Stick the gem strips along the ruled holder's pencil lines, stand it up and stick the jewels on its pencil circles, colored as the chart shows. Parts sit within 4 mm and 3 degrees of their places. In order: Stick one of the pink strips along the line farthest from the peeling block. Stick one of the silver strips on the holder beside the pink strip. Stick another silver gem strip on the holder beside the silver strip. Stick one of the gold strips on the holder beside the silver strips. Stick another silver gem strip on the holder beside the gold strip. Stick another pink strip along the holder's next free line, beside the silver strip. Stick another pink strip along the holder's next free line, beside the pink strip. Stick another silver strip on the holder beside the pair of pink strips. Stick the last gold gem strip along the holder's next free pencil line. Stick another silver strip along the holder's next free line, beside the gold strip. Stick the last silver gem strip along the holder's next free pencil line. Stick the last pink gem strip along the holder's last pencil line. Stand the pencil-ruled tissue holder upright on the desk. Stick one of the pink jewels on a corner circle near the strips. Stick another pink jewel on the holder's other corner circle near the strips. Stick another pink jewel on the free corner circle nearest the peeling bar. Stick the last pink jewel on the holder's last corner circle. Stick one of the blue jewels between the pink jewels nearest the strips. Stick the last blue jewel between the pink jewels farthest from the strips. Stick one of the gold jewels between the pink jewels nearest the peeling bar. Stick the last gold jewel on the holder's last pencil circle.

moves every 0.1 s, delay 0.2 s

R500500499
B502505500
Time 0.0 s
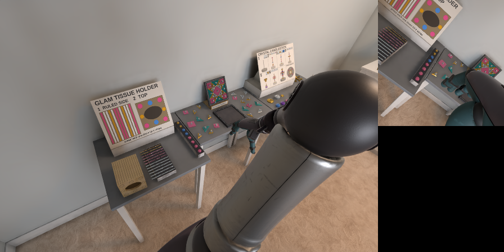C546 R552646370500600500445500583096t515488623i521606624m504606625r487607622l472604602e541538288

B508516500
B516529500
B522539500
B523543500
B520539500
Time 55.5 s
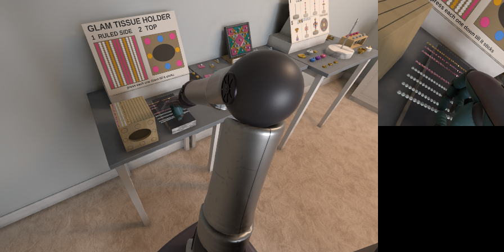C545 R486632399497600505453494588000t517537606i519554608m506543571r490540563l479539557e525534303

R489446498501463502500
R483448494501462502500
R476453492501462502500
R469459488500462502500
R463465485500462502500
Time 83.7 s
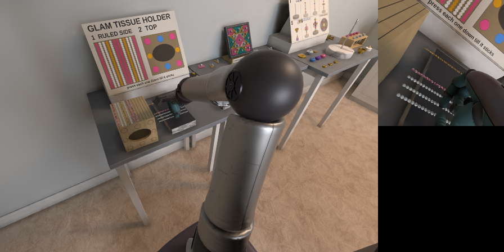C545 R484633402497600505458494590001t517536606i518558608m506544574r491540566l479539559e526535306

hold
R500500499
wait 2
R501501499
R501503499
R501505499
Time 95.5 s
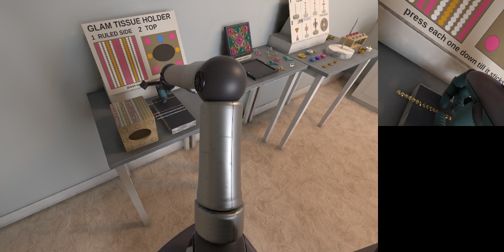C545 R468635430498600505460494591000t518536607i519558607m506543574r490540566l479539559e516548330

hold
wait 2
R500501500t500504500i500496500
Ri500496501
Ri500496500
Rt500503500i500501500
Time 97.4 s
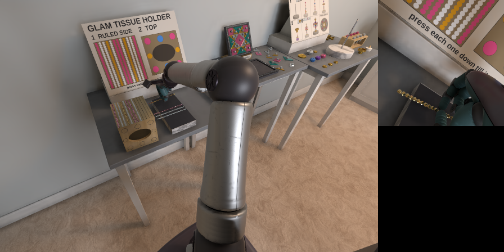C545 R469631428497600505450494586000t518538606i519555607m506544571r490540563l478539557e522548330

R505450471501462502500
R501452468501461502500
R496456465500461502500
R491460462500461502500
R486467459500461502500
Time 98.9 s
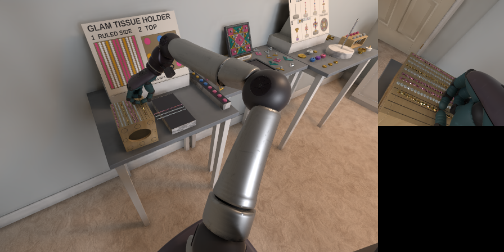C545 R454608388490599497406490467000t518538606i519555607m506544571r490540563l478539557e543558335

hold
hold
hold
R498501498
R497502497500501500500
R497503497
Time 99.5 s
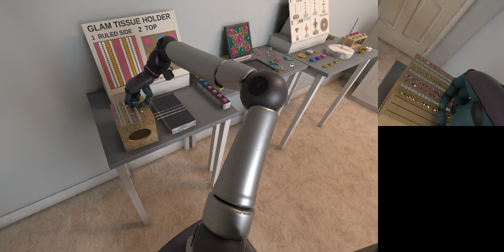C545 R453610386490599496407490464000t518538606i519555607m506544571r490540563l478539557e542559336

R498503498
R499503499
R500502499
hold
hold
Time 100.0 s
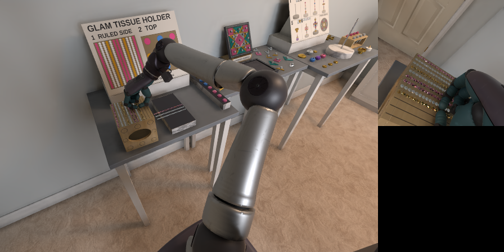C545 R452611386490599496407490464000t518538606i519555607m506544571r490540563l478539557e542559337

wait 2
Rt500499500i500501500
Rt500498500i500502500
hold
Rt500499500
hold
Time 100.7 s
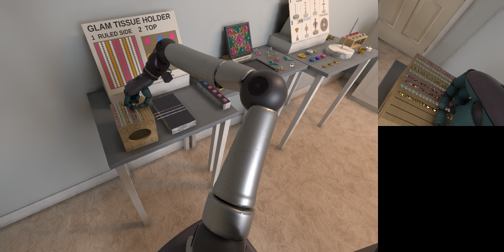C545 R452611386490599496407490464000t518537606i519556607m506544571r490540563l478539557e542559337

hold
R501497499
R501495500501500498500
R504494500503500493500i499501500
R506495501505500488500m500500502r500500502l500500502
R507497501505500487500t500499501i500501501
R506499501504500489500m500500502r500500502
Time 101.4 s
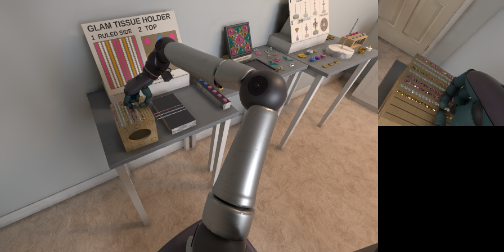C545 R453611386492600497407492464000t517536606i519557607m506544571r490540563l478539557e541558336

R504500501503500493500m500500502r500500502l501500501
R502501500l501500501
R501503499
R501505499
hold
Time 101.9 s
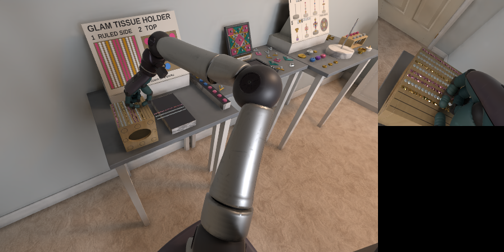C545 R455610387506600502407506464001t517535607i519558608m507543573r490540566l479539559e537555334

hold
hold
R501498499
R502494500t500501500i499500501
R505488502500505500500
R510484505501512501500e507493489
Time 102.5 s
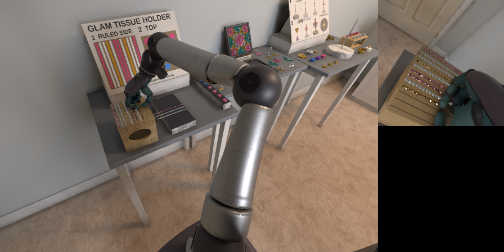C545 R455611387506600502407506464000t517535607i519558607m507543574r490540566l479539559e536555334

R516481509501522502500e512487480
R521481513501529503500
R524485516501534503500
R525493516501536503500
R525502516502538503500
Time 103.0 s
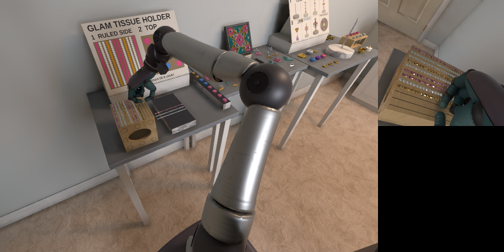C545 R459605389505600502402505482000t518536607i518558608m507543574r490540566l479539559e539551329

R525510516502538503500
R525518516502538503500
R524525515502537504500
R523532515502538504500
R522538514502538503500
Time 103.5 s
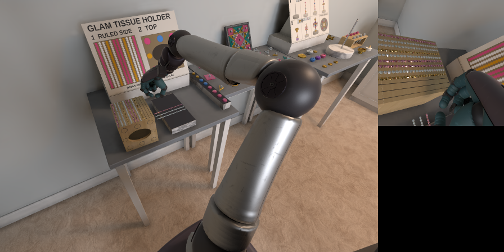C545 R468606396502600502405501533000t518536607i518558608m507543574r490540566l479539559e541543316

R522544514502538503500
R521547514502537503500
R519545512502533503500
R515539510502528502500
R511530507502521502500
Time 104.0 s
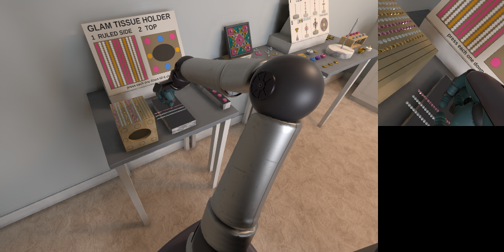C545 R477622403499600503434497575000t518536607i518558608m507543574r490540566l479539559e535538309

R508521504502514501500
R505512502501508500500
hold
R501502500500502500500
hold
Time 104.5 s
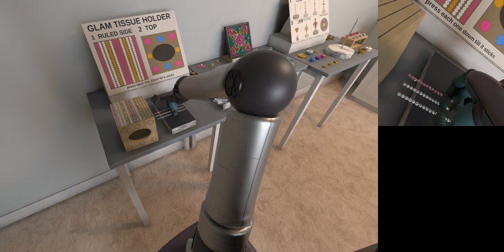C545 R481634406497600505458494591000t518536607i518558608m507543574r490540566l479539559e527537310

hold
hold
R501502499
R501504499
R501505499
R501504499
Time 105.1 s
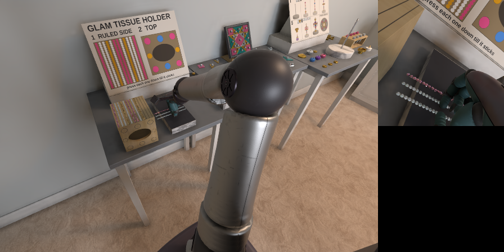C545 R482634406497600505460494591000t518536607i518558608m507543574r490540566l479539559e526537311

R501504499
R501503499
hold
R500502499
hold
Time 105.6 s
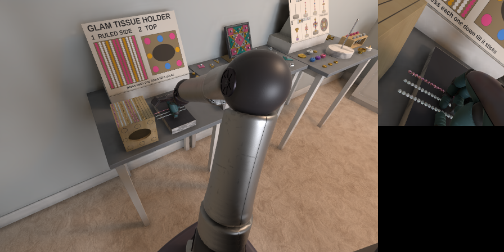C545 R482636406497600505460494591000t518536606i518558608m507543574r490540566l479539559e526537312

hold
Rt500499500
hold
Rt500503500i501495500
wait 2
Rt500503501i500501500
Rt500500499i500499499
Ri500498499m500500499r500500498l500500499
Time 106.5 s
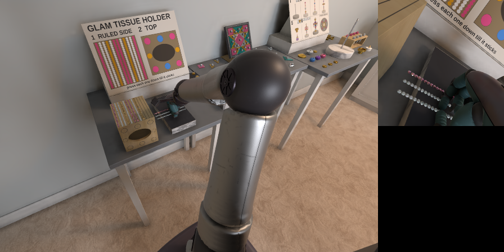C545 R482636406497600506460494591000t517539606i519556608m507543574r490540566l479539559e525537312

Rm500500498l500500498
R501500499m500500497r500500497
R501498499
R501496499
R501493499500499500500
R501487499500494500500
R501480498500488500500
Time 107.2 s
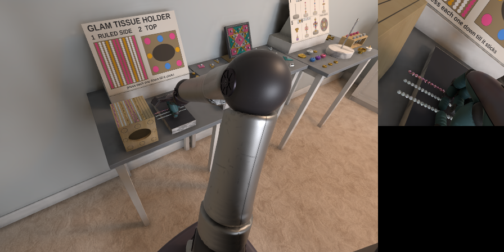C545 R482636406497600505460494591000t517537606i519554608m507543571r490540563l479539557e526537312

R501469497501478501500
R500459496501471501500
R498453494501465502500e554516504
R495451492501463502500e549520508
R491452490501462502500
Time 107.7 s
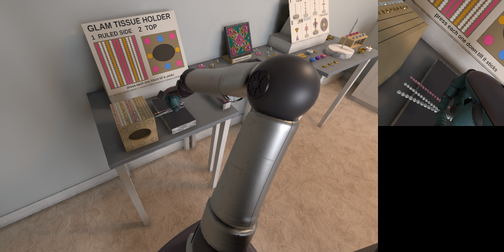C545 R482626405496600505440494579000t517537606i519554608m507543571r490540563l479539557e536539311

R488455488500462502500
R483459486500462502500
R479465483500462502500
R474473481500461502500
R469481479500461501500
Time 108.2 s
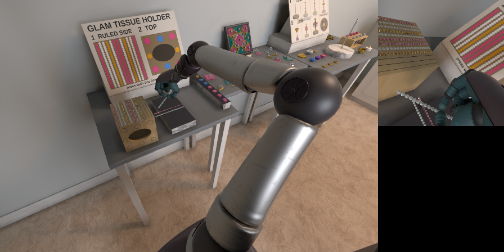C545 R477609401492600503408492539000t517537606i519554608m507543571r490540563l479539557e550546315

R465491477500462501500
R462501475500463501500
R464510477500467501500
R469515479500472501500
R476516484500479501500
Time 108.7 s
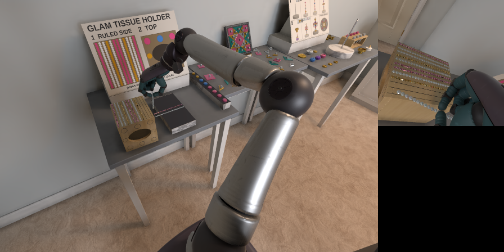C545 R464604393490600499401490489000t517537606i519554608m507543571r490540563l479539557e549555328

R483514488500485501500
R489509493500491501500
R495505496
hold
hold
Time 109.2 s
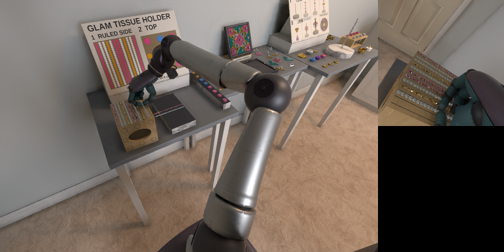C545 R456609387490599496407489465000t517537606i519554608m507543571r490540563l479539557e545561337

hold
R498500498
R497502498500501500500
R496503497
R498504498
R499503498
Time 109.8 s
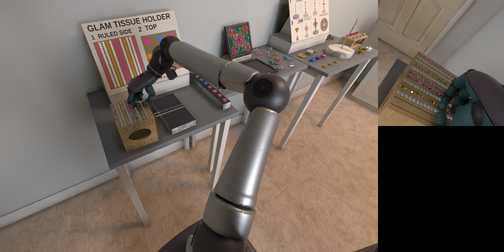C545 R455610387490599496407489464000t517537606i519554608m507543571r490540563l479539557e544562338

hold
R500501499
hold
hold
hold
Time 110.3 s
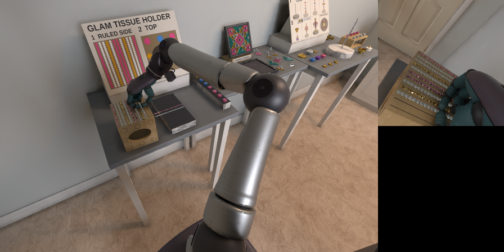C545 R454611387490599496407489465000t517537606i519554608m507543571r490540563l479539557e544562338

Rl500500499
Ri500499500l500500499
Rt500499500i500501500l500500501
Rt500498500i500502500l500500501
hold
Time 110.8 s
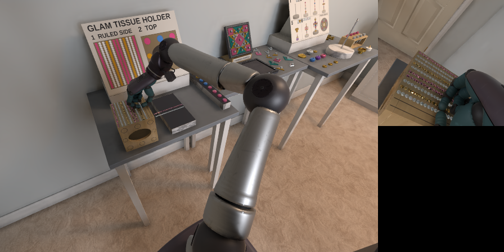C545 R454611387490599496407489465000t517537606i519554607m507543571r490540563l479539557e544562338

Rt500499500
Rt500501500
Rt500501500
Ri499501501
hold
Ri499502501
R500499499
R500497499501500499500
R501495499502500497500
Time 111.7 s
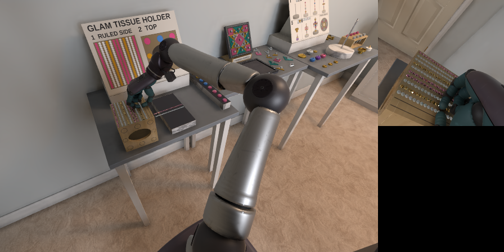C545 R454611387490599496407489465000t517537606i519556607m507543571r490540563l478539558e544562338

R504495500503500492500
R507495501505499488500i500501500m500500502r500500502l500500501
R507497501505499487500t500499501
R506498501504500489500m500500502l501500502
R504500501503500493500m500500502r500500502
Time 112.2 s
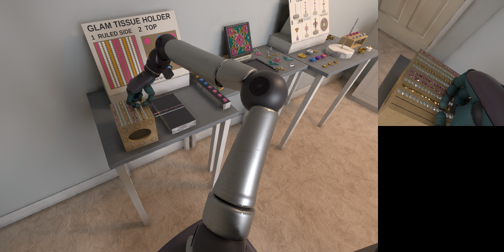C545 R456610387498600500407498464000t517537606i518558608m507543572r490540564l478539558e542559337

R503502500
R502504500
R501504499
R500503499
hold
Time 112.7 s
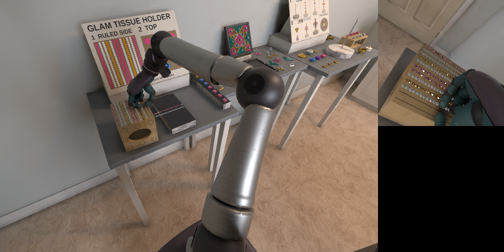C545 R458611388506600503407507464000t517536607i518558608m507543574r490540566l479539560e539557336

hold
R501498499
R502493499500501500500
R504488502500506500500i499501502
R508484505500512501500
R513483509501521502500i500499500
R518483513501529502500i500499499e514483475
